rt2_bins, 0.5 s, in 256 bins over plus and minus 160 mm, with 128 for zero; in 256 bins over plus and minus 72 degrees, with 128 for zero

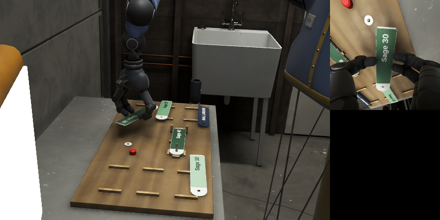R 754 -41 76, -3 -3 -100, 70 -72 0, 36, tips 0 -31 158, 15 27 160, -15 27 160. Base. Camera 865 1173 606, -16 -91 -38, -99 16 4

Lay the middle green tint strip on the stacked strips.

0 106 146 128 129 126 42 220 128 128 128 128 128 128 128 128 128 128 128 128
